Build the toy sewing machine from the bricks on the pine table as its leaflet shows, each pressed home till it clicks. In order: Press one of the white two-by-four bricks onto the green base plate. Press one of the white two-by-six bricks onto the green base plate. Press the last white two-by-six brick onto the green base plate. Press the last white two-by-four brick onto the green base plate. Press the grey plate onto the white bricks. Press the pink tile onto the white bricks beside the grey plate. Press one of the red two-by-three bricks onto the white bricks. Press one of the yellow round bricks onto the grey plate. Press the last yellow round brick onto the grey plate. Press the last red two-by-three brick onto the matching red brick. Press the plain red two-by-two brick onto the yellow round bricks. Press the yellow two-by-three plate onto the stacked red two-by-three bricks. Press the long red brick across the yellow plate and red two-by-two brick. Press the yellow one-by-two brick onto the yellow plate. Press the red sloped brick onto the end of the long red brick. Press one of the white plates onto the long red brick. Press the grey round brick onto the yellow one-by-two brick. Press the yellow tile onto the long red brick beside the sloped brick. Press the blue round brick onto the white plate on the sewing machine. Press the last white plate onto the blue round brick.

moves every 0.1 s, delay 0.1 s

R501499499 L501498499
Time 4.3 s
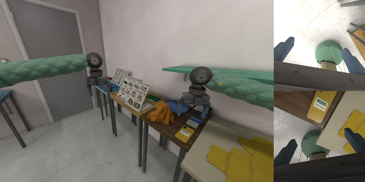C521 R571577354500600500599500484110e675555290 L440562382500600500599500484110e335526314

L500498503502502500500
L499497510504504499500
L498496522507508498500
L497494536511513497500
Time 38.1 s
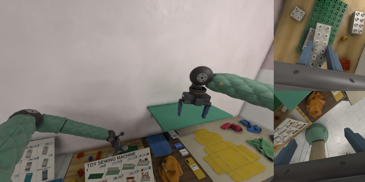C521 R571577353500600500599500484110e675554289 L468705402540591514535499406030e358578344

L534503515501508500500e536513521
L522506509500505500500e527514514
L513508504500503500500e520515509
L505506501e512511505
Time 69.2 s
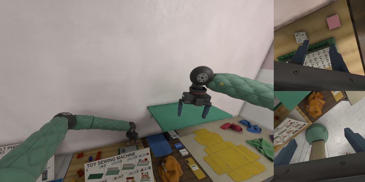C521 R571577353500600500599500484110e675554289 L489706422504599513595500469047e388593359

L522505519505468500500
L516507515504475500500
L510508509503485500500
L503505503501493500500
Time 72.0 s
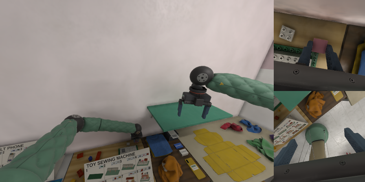C521 R571577352500600500599500484110e674554288 L494710426496598521598500520030e398600361

L470492457e467496488
L471494459e469498487
L476497465e477500489
L482500474500499500500e485501492
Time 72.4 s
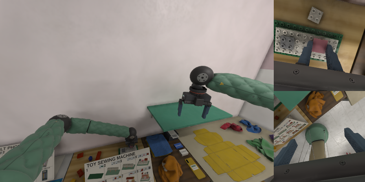C521 R571577353500600500599500484110e675554289 L483706408496598521598500520030e382595356

L487504481
L492505487
L496503494
hold
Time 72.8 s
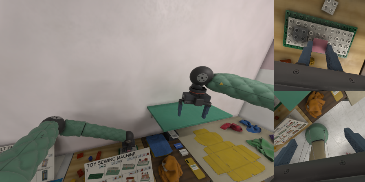C521 R571577353500600500599500484110e675554289 L478708401495598521598500521030e375596352

hold
L500501498
L500503498500501500500
L499504499
L499503499
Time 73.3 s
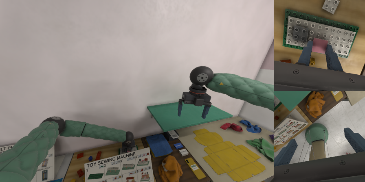C521 R571577353500600500599500484110e675554289 L478710401495598520598500521030e375597352

L499503499
L500502499
L500501499
hold
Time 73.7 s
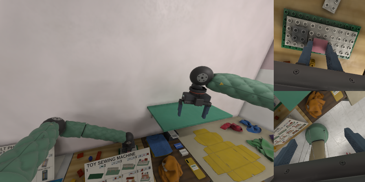C521 R571577353500600500599500484110e675554289 L478711401495598520598500520030e375597352

hold
L499500499500500500510
L499500499500500500506
hold
hold
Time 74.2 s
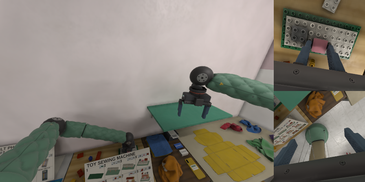C521 R571577353500600500599500484110e674554289 L478712401495598520598500520040e376598352

hold
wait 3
L499496499
L499493499499500499500
L500493500494500498500
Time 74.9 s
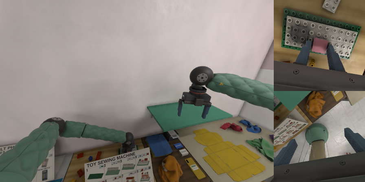C521 R571577353500600500599500484110e674554289 L478711401496598520598500520036e375598352

L500497500489500498500
L500499500487500498500e511500506
L500499499488500497500
L500498499492500498500
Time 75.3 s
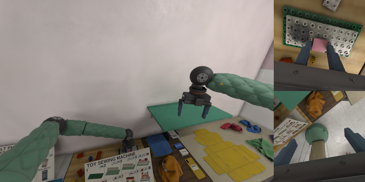C521 R571577353500600500599500484110e675554289 L479710401499600505598500520036e376597353

hold
L499498499
L499498499500500500476
L499498499
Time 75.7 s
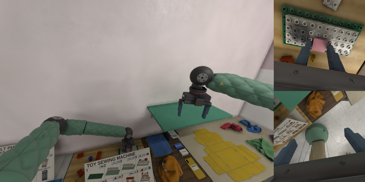C521 R571577353500600500599500484110e675554289 L478710401500600500598500520036e376597353

hold
hold
hold
L500501499
L499502499
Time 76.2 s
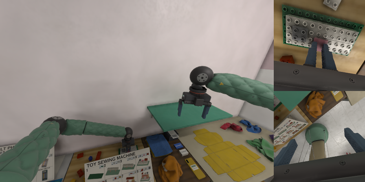C521 R571577353500600500599500484110e675554289 L478710401500600500598500520012e376596353

L499503499
L499504499
L499506499
L499507499
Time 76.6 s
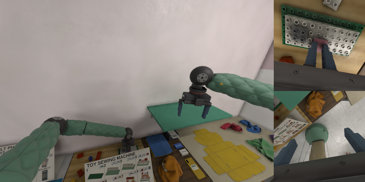C521 R571577353500600500599500484110e675554289 L478711401500600500598500520012e376597353

hold
hold
L499502499
L499498499
L499491499
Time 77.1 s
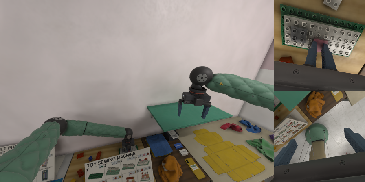C521 R571577353500600500599500484110e674555289 L478712402500600500598500520012e377598353

L496483498501501500500
L484480492501504500500e487488496
L469482484500508500540e477486490
L455488479500512500540e467489482
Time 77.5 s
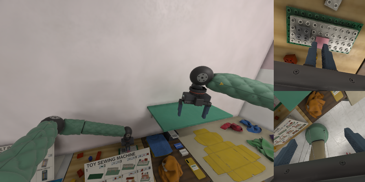C521 R571577353500600500599500484110e674554288 L476706400500600501598500518012e372594351

L447495476500515500540e461490476
L443500474499515500540e461491473
L443501475499515500522e462491471
L445501475500515500500e464493469
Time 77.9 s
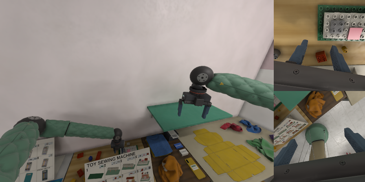C521 R571577353500600500599500484110e675554289 L455704391500600500600500498061e355588340

L446501475500515500500e466493468
L443501474500515500500e467491466
L445500474500515501500e469490466
L444500473500516501500e470489464
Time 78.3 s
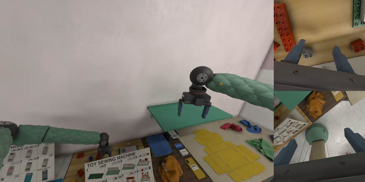C521 R571577353500600500599500484110e675554289 L431705380500600500597500475064e338583324

L444500474499515500500
L445500475500515500500
L445502475500515500500
L453503478500513501500
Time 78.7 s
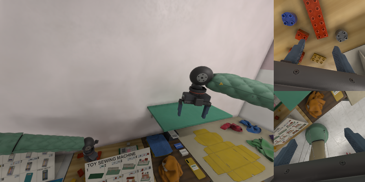C521 R571577353500600500599500484110e675554289 L406705369500600500588500453064e323578304

L460506481500511501500
L472509486500508500500
L484510491500505500500
L494506496
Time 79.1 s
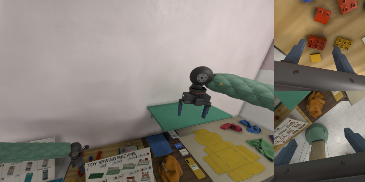C521 R572577354500600500599500484110e676555290 L389709361500600500579500439064e317576291

hold
hold
hold
hold
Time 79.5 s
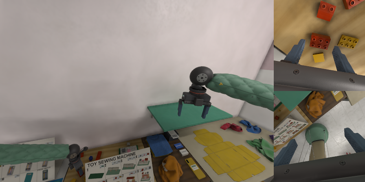C521 R572577354500600500599500484110e676555289 L387711360500600500578500438064e316576290

hold
hold
L502498500
hold
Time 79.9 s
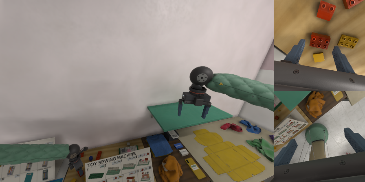C521 R572577354500600500599500484110e676555290 L387710360500600500578500438064e316576291

hold
hold
L501502498
L501506498e506501513
L501510499e507503515
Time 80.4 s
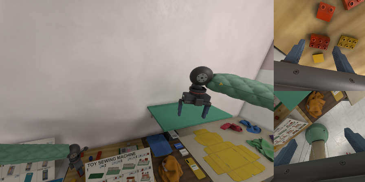C521 R572577354500600500599500484110e675555290 L388711361500600500578500438064e317577291

L501512500
L500511499
L500507499
L501503499
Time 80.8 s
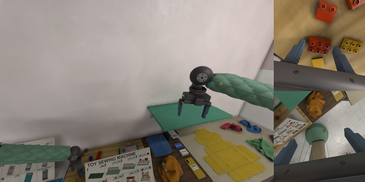C521 R572577354500600500599500484110e675555290 L388716360500600500578500438064e318578294

hold
hold
L500498499500500500470
hold
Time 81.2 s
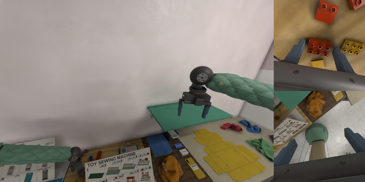C521 R572577353500600500599500484110e676555290 L388717361500600500578500438064e319578295

hold
hold
hold
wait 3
L502490499
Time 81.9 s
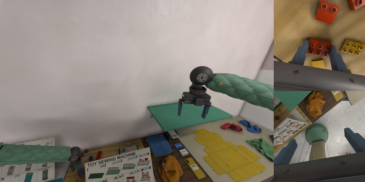C521 R572577354500600500599500484110e676555290 L388717361500600500578500438046e319578295

L505482500
L518479507500496500500
L534481514500492500500
L547487520500489501500
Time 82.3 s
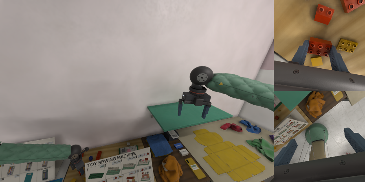C521 R572577354500600500599500484110e676555290 L391712362500600500580500440046e318577295

L555492524500487501500e528510548
L557495524500487500500e533510551
L556494524500487499500
L556494523500487499500
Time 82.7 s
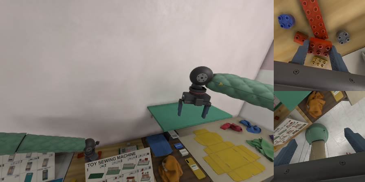C521 R572577354500600500599500484110e675555289 L413709372500600500589500455046e328581312

L555494523501487500500
L556494523501486500500e542513544
L557494524500486500500e545511544
L556494525500487500500e545511540
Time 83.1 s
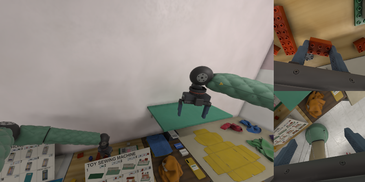C521 R571577353500600500599500484110e675554289 L437707383500600500597500475046e343586329

L556495524500487500500e547514537
L556495524501487500500e549513535
L555495523501487500500e550512533
L557494524501486499500e552512531
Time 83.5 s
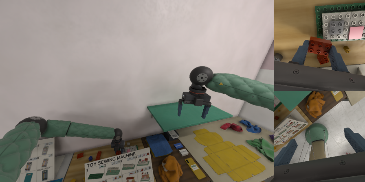C521 R571577353500600500599500484110e675554289 L460705394500600500600500494046e360590344

L555494524500487500500e553513528
L550497521500488500500e551513524
L542501517501490500500e545513519
L526506511501494500500
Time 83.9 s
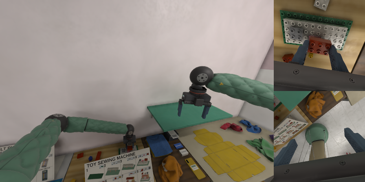C521 R571577353500600500599500484110e674554289 L484704404500600499599500514046e380594356

L513509506500497499500
L503506501
hold
L499499499501500500500
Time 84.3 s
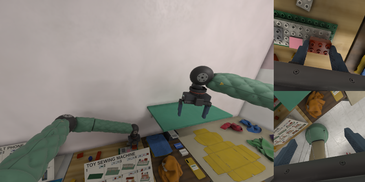C521 R571577352500600500599500484110e674554288 L491707408500600500598500520046e388597358

hold
hold
hold
hold
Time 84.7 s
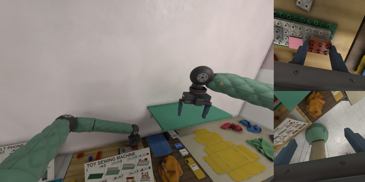C521 R571577353500600500599500484110e674554289 L492707408500600500598500520046e388597358

L497499499
L496499499
hold
hold
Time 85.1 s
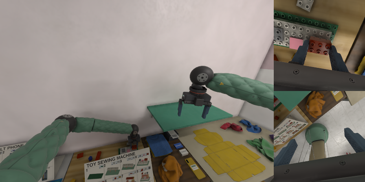C521 R571577353500600500599500484110e674554289 L491707408500600500598500520046e387597358

hold
L500500499
L500502499
L500503499
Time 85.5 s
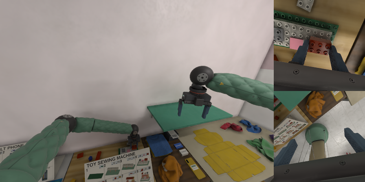C521 R571577353500600500599500484110e674554289 L491708408500600500598500520046e388597358

L499503499
L499503499
L499505500
L499507500
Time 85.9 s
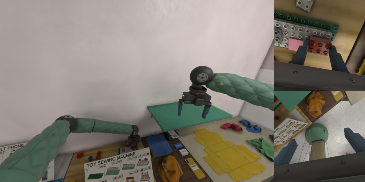C521 R571577353500600500599500484110e674554289 L491709408500600500598500520046e388598358

L499510499
hold
hold
L499512499
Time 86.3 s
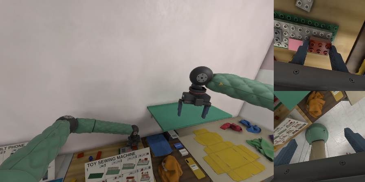C521 R571577354500600500599500484110e674555290 L491710409500600501598500520046e389599359

L499509499
hold
hold
hold
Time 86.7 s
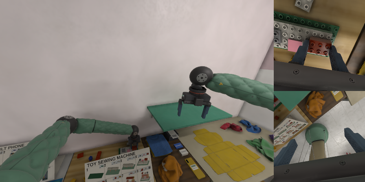C521 R571577353500600500599500484110e674555290 L491710409500600500598500520046e389599359

hold
L499504499
L499500499
L499499499
L499499499500500500510
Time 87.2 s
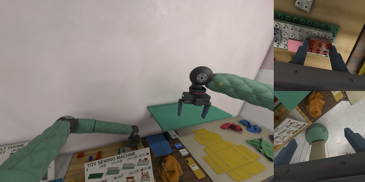C521 R571577353500600500599500484110e674554289 L491710409500600500598500520046e389599358

L498499498500500500506
hold
hold
L500497499e508500503
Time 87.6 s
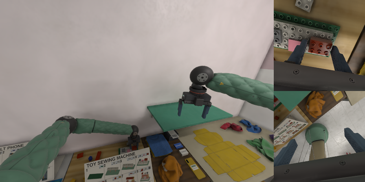C521 R571577353500600500599500484110e674554289 L491710408500600500598500520052e388599358

L500491500e506497503
L499485498500498500500e502495502
L493483489500493500500
L487484478500486500500
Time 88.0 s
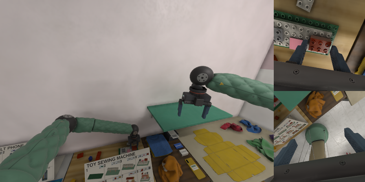C521 R571577353500600500599500484110e674554289 L491707408500600500598500521052e387597358

L481489466500479500500
L478497458500474500479e475505486
L479507461500475500500e480508487
L484514471500481500500
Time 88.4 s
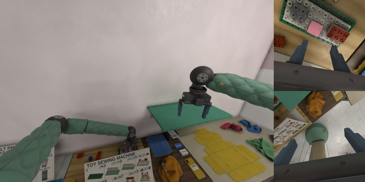C521 R571577352500600500599500484110e674554289 L484703395500600501587500549049e376596353

L491517483499489500500
L496515492499495500500
L499508498
hold
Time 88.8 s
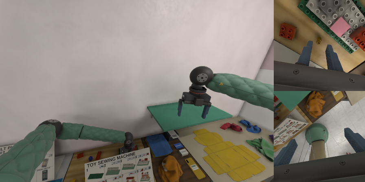C521 R571577353500600500599500484110e675554289 L480710387500600500576500565031e372600349

hold
hold
hold
L499502499
